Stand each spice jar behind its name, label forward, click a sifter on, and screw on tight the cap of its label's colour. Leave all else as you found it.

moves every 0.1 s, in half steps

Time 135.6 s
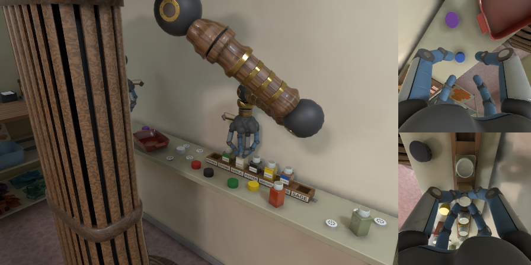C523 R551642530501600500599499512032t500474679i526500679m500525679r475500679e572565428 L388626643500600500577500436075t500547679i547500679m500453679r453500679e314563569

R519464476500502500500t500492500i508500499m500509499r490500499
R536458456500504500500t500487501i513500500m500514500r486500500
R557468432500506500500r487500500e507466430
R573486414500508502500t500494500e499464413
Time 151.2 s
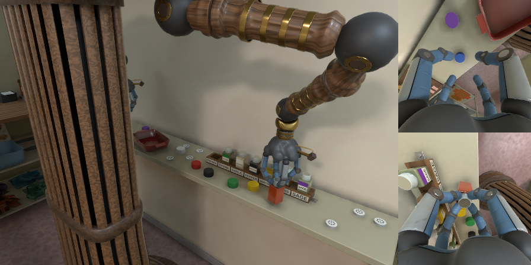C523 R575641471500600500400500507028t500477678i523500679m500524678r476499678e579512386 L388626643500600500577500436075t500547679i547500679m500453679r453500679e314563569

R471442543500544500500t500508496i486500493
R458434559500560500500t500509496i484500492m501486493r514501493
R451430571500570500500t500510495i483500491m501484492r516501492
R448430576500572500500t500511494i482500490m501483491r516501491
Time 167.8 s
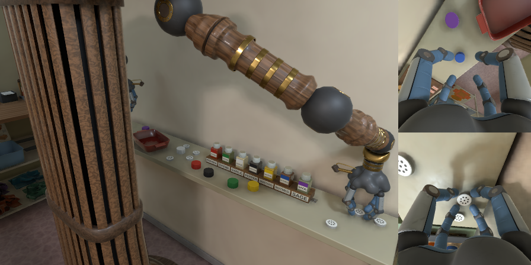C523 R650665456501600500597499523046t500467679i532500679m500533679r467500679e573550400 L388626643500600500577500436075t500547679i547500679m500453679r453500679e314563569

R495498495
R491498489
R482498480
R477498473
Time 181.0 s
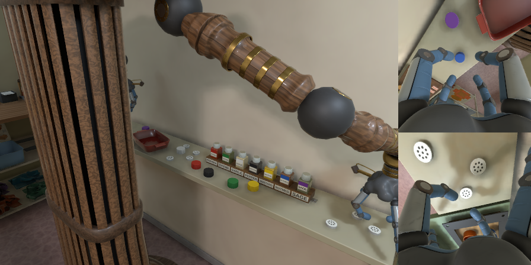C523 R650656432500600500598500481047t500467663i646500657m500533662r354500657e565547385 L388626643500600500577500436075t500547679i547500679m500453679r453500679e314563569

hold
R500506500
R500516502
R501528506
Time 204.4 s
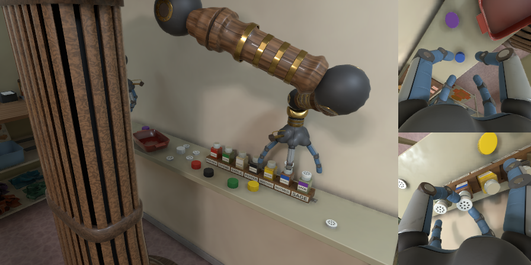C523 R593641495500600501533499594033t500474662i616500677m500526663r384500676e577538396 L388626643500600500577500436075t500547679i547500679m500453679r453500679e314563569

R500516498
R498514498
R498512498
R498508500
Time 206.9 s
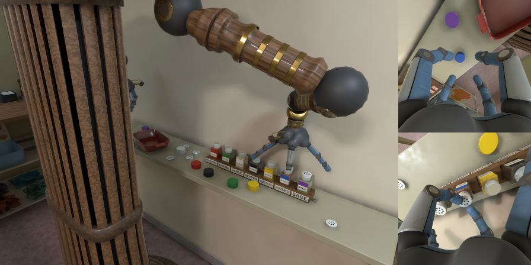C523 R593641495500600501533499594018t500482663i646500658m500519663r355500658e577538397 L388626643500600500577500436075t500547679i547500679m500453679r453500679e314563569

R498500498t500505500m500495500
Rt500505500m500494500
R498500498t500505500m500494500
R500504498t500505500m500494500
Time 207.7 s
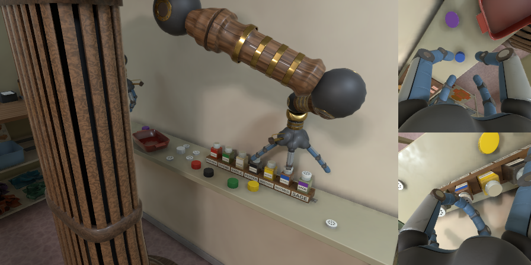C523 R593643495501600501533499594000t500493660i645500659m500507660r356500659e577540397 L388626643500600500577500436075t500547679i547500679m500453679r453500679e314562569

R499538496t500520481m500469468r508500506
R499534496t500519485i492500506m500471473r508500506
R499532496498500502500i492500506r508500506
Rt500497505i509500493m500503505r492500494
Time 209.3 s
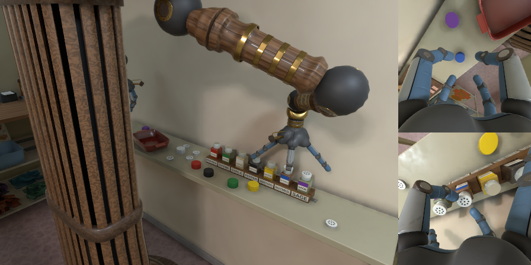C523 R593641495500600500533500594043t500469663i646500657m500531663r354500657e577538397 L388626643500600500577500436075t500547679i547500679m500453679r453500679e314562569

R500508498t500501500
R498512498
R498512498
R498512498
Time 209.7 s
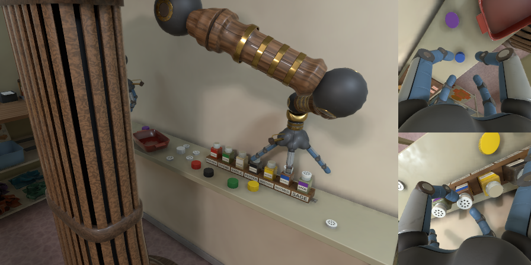C523 R593644495500600500533500594041t500470663i646500657m500531663r354500657e577539397 L388626643500600500577500436075t500547679i547500679m500453679r453500679e314562569

R498508498
hold
hold
R498500498t500503500m500497500
R498502498t500506500m500491500
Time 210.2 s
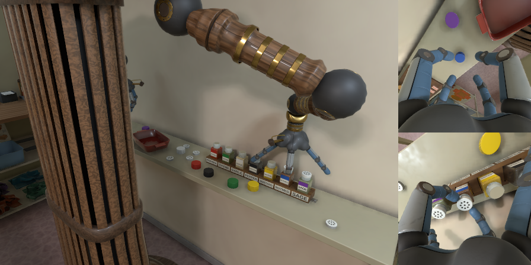C523 R593645495500600500533500594038t500472663i646500657m500529663r354500657e577540397 L388626643500600500577500436075t500547679i547500679m500453679r453500679e314562569

Rm500489500
Rt500500499m500499499
Rt500504497i498500502m500495495r503500502
Rt500508494i494500505m500490491r507500506
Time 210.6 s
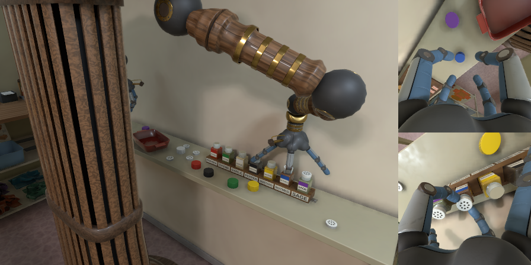C523 R593645495500600500533500594033t500474663i645500658m500526663r356500659e577540397 L388626643500600500577500436075t500547679i547500679m500453679r453500679e314562569

R500498498t500510493i493500506m500485490r508500506
R500492500t500509494i492500506m500486491r508500506
R498488500i492500506r508500506
R498488498t500509495i492500506r508500505
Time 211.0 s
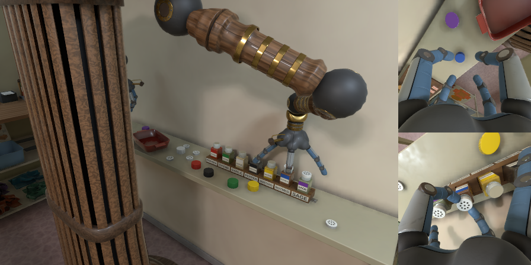C523 R593644495500600500533500594031t500475662i635500666m501526662r366500667e577540397 L388626643500600500577500436075t500547679i547500679m500453679r453500679e314562569

R498490498i492500505r508500505
Ri492500505r508500505
Ri492500505r508500505
Ri492500505r509500505
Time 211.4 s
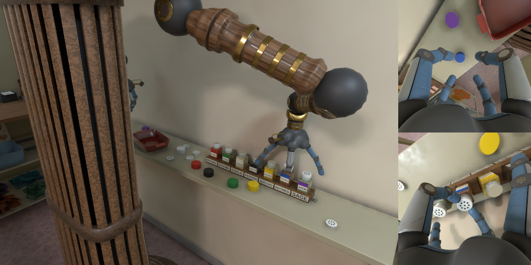C523 R593643495500600500533500594031t500475662i626500672m501526662r376500673e577539397 L388626643500600500577500436075t500547679i547500679m500453679r453500679e314562569

Ri492500504r509500504
hold
Rt500509494r504500502
Ri496500501
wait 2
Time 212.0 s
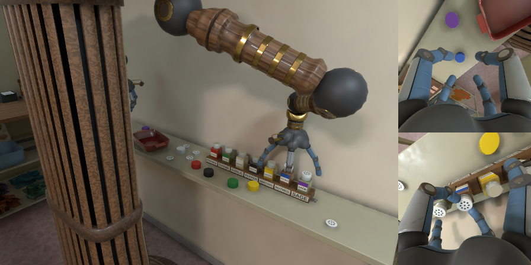C523 R593643495500600500533500594031t500475662i616500677m501526662r384500677e577539397 L388626643500600500577500436075t500547679i547500679m500453679r453500679e314562569

R500502498
R500506498
R498508500
R498508500
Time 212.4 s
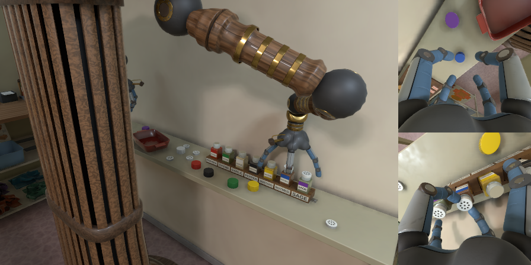C523 R593645495500600500533500594031t500475662i615500677m501526662r384500677e577540397 L388626643500600500577500436075t500547679i547500679m500453679r453500679e314562569

R498504498
hold
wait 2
Rt500505497m500493496
R500498498t500499500m500499500
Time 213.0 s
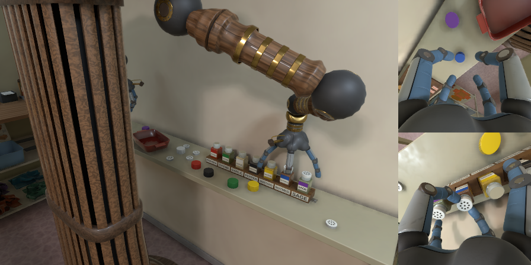C523 R593645495500600500533500594032t500475662i615500677m501526662r384500677e577540398 L388626643500600500577500436075t500547679i547500679m500453679r453500679e314562569

R500494498m500501500
R499492496t500498500m500501500
R501482492t500498499m500502499
R506474483t500497499i502500499m500502499r498500499
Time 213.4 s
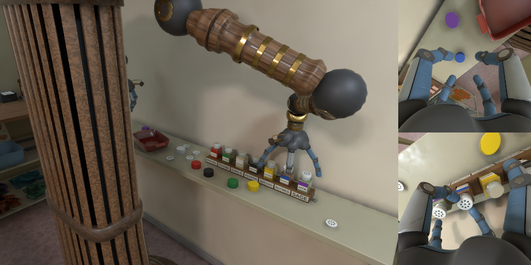C523 R593643494500600500533500594036t500472662i615500677m501528663r384500677e577539397 L388626643500600500577500436075t500547679i547500679m500453679r453500679e314563569

R517472460t500495500i513500494m500505500r486500493
R528478435i517500491r483500491e488466452
R537486412t500497501i520500488r483500490
R543496398i517500488r484500489
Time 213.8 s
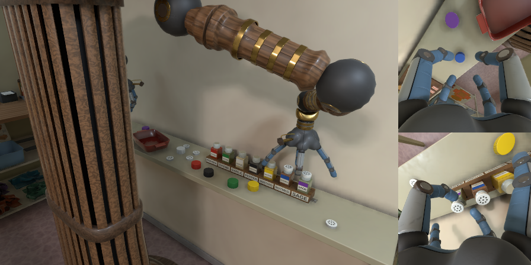C523 R599639481500600500533500594046t500467662i632500668m501533663r368500668e573532386 L388626643500600500577500436075t500547679i547500679m500453679r453500679e314563569

R547508395i512500491r487500490
R548520393i508500494e466482449
R545540395m499501500r497500497e467492458
R545556397r496500497e469510470
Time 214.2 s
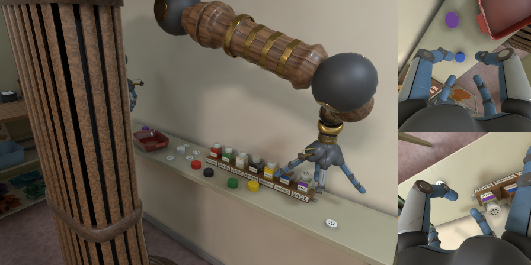C523 R610644457500600501533499594047t500467663i646500658m500533663r357500661e565529374 L388626643500600500577500436075t500547679i547500679m500453679r453500679e314562569

R540562408r496500496e474520481
R531556425r497500497e481518490
R518536452
R509516477
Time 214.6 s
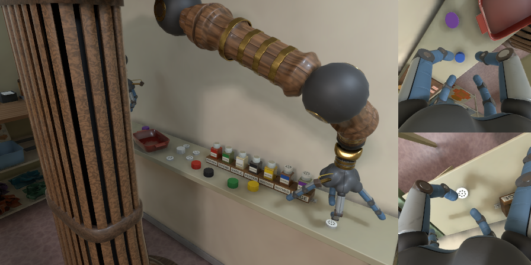C523 R617656441499600501533499594048t500467663i646500658m500534663r354500657e560533371 L388626643500600500577500436075t500547679i547500679m500453679r453500679e314562569

R501506492
R498500500
hold
hold
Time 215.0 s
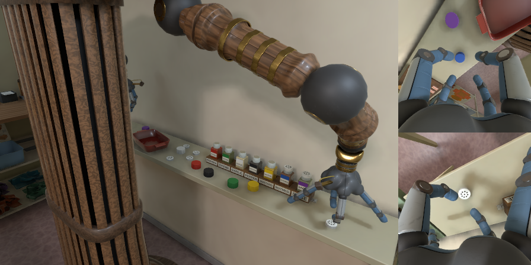C523 R617656440500600500533500594048t500467663i646500658m500534663r354500657e560533371 L388626643500600500577500436075t500547679i547500679m500453679r453500679e314562569

hold
hold
hold
R498506498
R498516498
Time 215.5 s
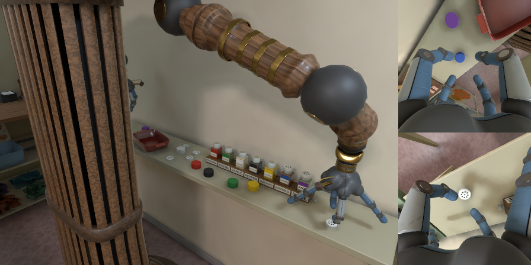C523 R617658440500600500533500594048t500467663i646500658m500534663r354500657e560534371 L388626643500600500577500436075t500547679i547500679m500453679r453500679e314562569

R498530500
R500538500
R500540498
R498538500
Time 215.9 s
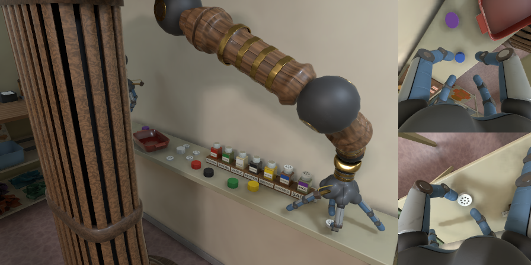C523 R618666440500600500533500594048t500467663i646500658m500534663r354500657e560539374 L388626643500600500577500436075t500547679i547500679m500453679r453500679e314562569

R498530500
R496520500
R498508498
R498502498
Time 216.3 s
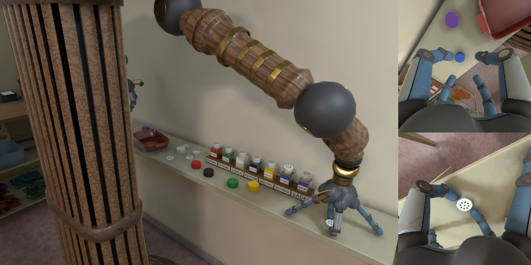C523 R617670440500600500533500594047t500467662i646500658m500534662r354500657e560542375 L388626643500600500577500436075t500547679i547500679m500453679r453500679e314562569

Rt500499501
hold
Rt500501501m501497501
R498500498t500507501m500492501
R498498498t500511501m500489501
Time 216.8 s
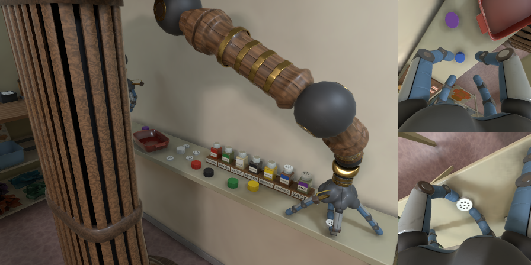C523 R617670440500600500533500594037t500472663i646500658m500529663r354500657e559542375 L388626643500600500577500436075t500547679i547500679m500453679r453500679e314562569

Rt500510500m500489500
Rt500500499m500499499
Rt500501497i499500501m500496496r503500503
Rt500503496i494500505m500494495r507500506
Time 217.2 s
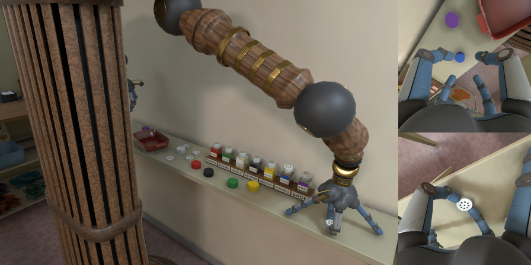C523 R617670440500600500533500594033t500473662i645500658m500526663r355500659e559542375 L388626643500600500577500436075t500547679i547500679m500453679r453500679e314562569

Ri491500507r507500506
Ri492500506r508500506
Ri492500506r508500506
Ri492500506r508500506
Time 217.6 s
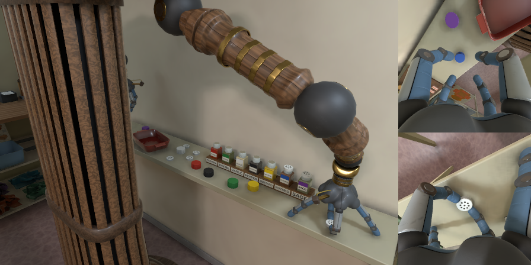C523 R617670440500600500533500594033t500474662i637500665m500526662r362500664e559542375 L388626643500600500577500436075t500547679i547500679m500453679r453500679e314562569

R498498500i492500506r508500506
R500494500
R500486500i492500505r508500505
R496462501i492500505r508500505e505474489
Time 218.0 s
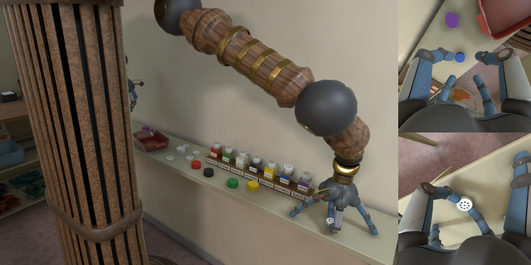C523 R617667440500600500533500594033t500474662i629500670m500526662r370500670e559541374 L388626643500600500577500436075t500547679i547500679m500453679r453500679e314562569

R493438507i492500505r508500505e506460483
R485424520i492500504r508500505e508458485
R475420537e511460491
R465418558500498500500
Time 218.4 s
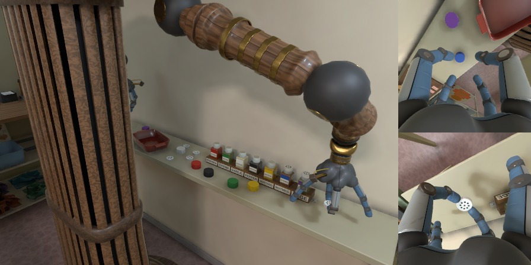C523 R614650447501600500533500594033t500474662i620500675m500526662r378500675e561532371 L388626643500600500577500436075t500547679i547500679m500453679r453500679e314563569

R455420573i495500502
R450430578
R449444582e531486528
R449466584500498502500
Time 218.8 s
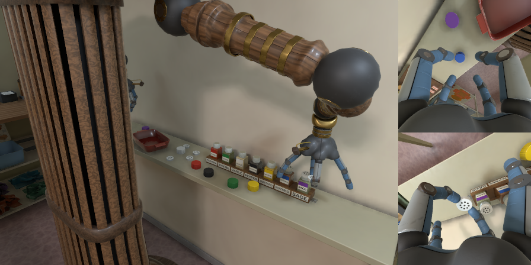C523 R603636465501600500532500595033t500474662i616500677m500526662r379500675e566527374 L388626643500600500577500436075t500547679i547500679m500453679r453500679e314563569

R449486584
R449498582502498502500
R447500582
R447500582e531526560
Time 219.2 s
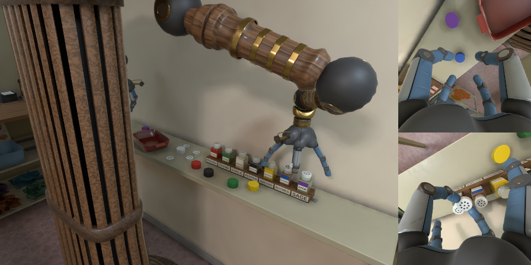C523 R592636484500600500531500595033t500474662i616500677m500526662r379500675e572532385 L388626643500600500577500436075t500547679i547500679m500453679r453500679e314563569

R450500580500498500500e532524566
R452504579e528528568
R452508575502498500500e522530565
R460510564
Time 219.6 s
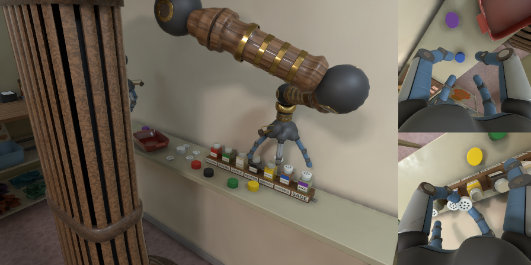C523 R581637501500600500530500595033t500474662i616500677m500526662r379500675e579538399 L388626643500600500577500436075t500547679i547500679m500453679r453500679e314563569

R470510545
R483508526
R493504511
R498502502
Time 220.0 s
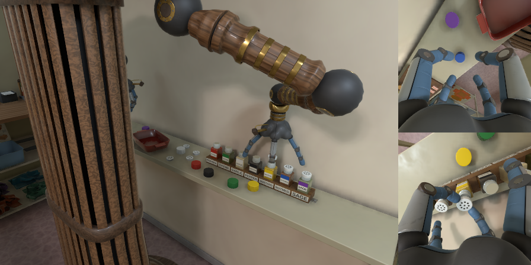C523 R578639507500600500530500595033t500474662i616500677m500526662r379500675e580541406 L388626643500600500577500436075t500547679i547500679m500453679r453500679e314563569

R498500498
hold
hold
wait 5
R500502498
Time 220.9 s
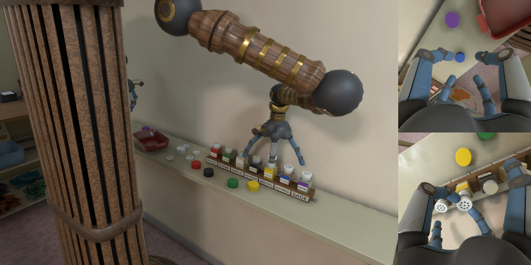C523 R578639507500600501530499595033t500474662i616500677m500526662r379500675e580541405 L388626643500600500577500436075t500547679i547500679m500453679r453500679e314563569

R500508500
R500512500
R498516498
R498518498
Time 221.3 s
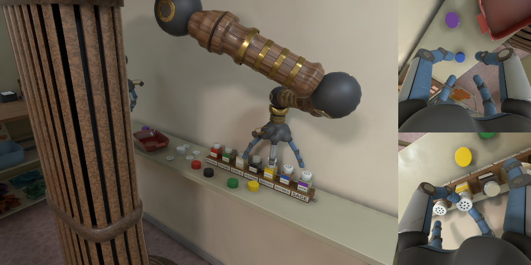C523 R578642507500600501530499595033t500474662i616500677m500526662r379500675e579543406 L388626643500600500577500436075t500547679i547500679m500453679r453500679e314563569

R500516498
R500512498
R498508498
R498504498
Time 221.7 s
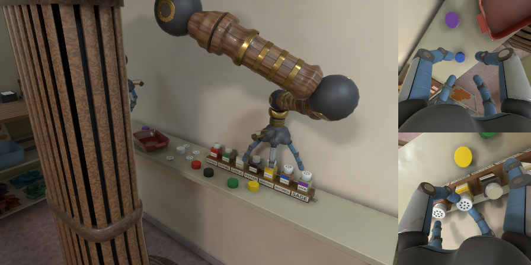C523 R578645507500600501530499595033t500474662i616500677m500526662r379500675e579545406 L388626643500600500577500436075t500547679i547500679m500453679r453500679e314563569

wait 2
R500500498t500503499m499496498
Rt500501500m500499500
R498496498t500499500m500501500
R498488498t500498500m500501500
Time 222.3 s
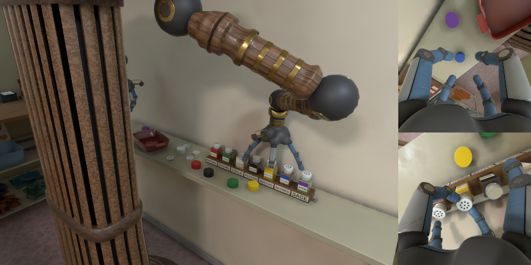C523 R578644507500600501530499595035t500473663i616500677m500527663r379500675e579545406 L388626643500600500577500436075t500547679i547500679m500453679r453500679e314563569

R500482498m500502499
R500478498t500499500
R498486498m500501500
R498494498t500499500i510500495r492500495
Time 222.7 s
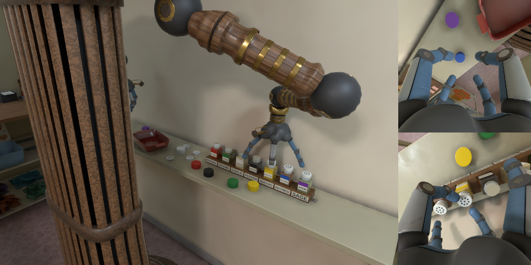C523 R578641507500600501530499595038t500472662i617500676m500529662r379500675e579543406 L388626643500600500577500436075t500547679i547500679m500453679r453500679e314563569

Ri519500489r486500491
Ri520500488m500501500r481500487
Rt500503500i520500485m500498500r482500486
R500502498t500505500i513500490m500496500
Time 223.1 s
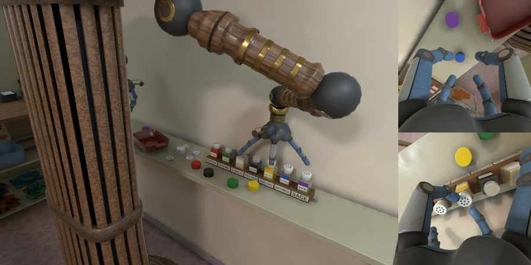C523 R578641507500600501530499595036t500473662i641500661m500528662r358500661e579543406 L388626643500600500577500436075t500547679i547500679m500453679r453500679e314563569

hold
Rt500504500m500495500
R498500498t500504500m500495500
Rt500504500m500495500
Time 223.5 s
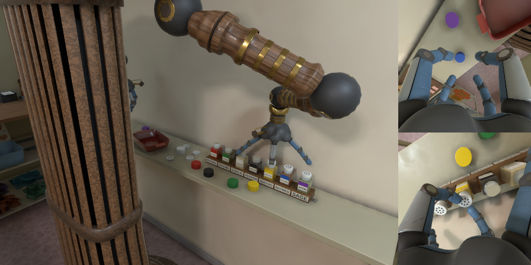C523 R578641507500600501530499595025t500478662i646500657m500523663r354500657e579543406 L388626643500600500577500436075t500547679i547500679m500453679r453500679e314563569

Rt500504500m500495500
Rt500504500m500495500
Rt500504500m500495500
R500500498t500504500m500495500
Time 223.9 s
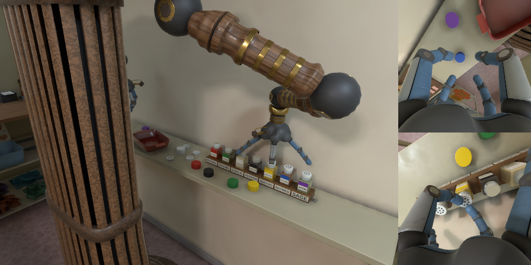C523 R578641507500600501530499595014t500483662i646500657m500517663r354500657e579543406 L388626643500600500577500436075t500547679i547500679m500453679r453500679e314563569

R500502498t500505500m500495500
R498506498t500505500m500495500
R498510498t500505500m500495500
R498518498t500504500m500495500
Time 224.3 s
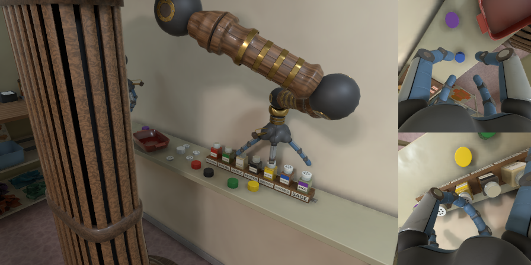C523 R578643507500600501530499595000t500491661i646500657m500509661r354500657e579544406 L388626643500600500577500436075t500547679i547500679m500453679r453500679e314563569

R498528498t500504501m500496501
R500532496m500498503
R500536496t500499503m500501503
R500536496t500504497i497500503m500491494r503500503
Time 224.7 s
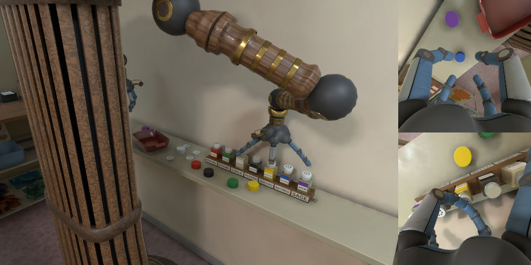C523 R578643507501600501530499595000t500493659i646500658m500508659r354500657e579545406 L387626643500600500577500436075t500547679i547500679m500453679r453500679e314563569

R500536496t500512490i493500506m500479482r505500505
Rt500518485i492500506m500472473r508500506
Rt500517488i492500506m500473476r508500506
R499528494t500516489i494500505m500474478r506500505
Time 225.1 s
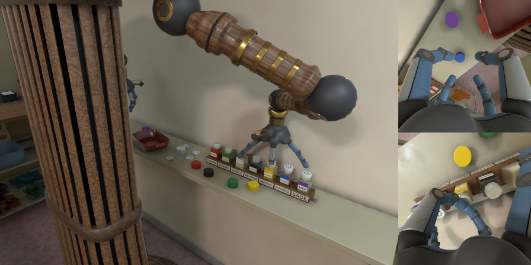C523 R578644508500600501530498595000t500494656i637500665m500507656r363500665e578545406 L388626643500600500577500436075t500547679i547500679m500453679r453500679e314563569

R499516494t500507495i499500501m500484487r499500500e503500506
R499502494t500490503i506500495m500505500r494500496
R499492494t500480506i510500492m500521506r492500493
R499482496t500479506i509500493m500523506r495500495
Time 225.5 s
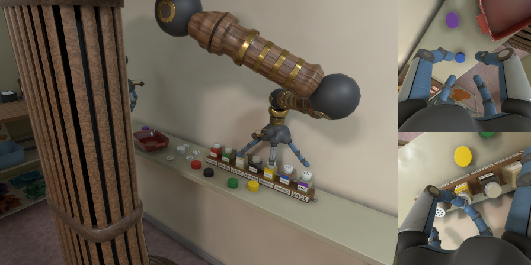C523 R579643507500600501530499595018t500480660i643500660m500518659r359500662e579544406 L388626643500600500577500436075t500547679i547500679m500453679r453500679e314563569

R499482496t500482506m500518506r495500496
Rt500493502
hold
Rr496500496
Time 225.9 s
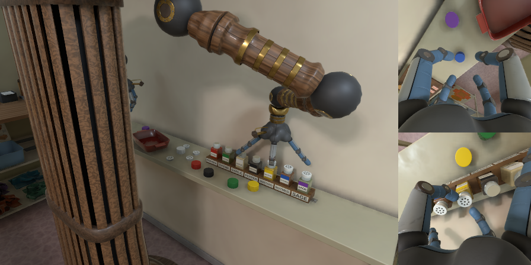C523 R578641507500600501530499595041t500469663i646500658m500530663r357500660e580543406 L388626643500600500577500436075t500547679i547500679m500453679r453500679e314563569

hold
R500502498t500501500r496500497
R498508498r495500496
R498512498r497500497
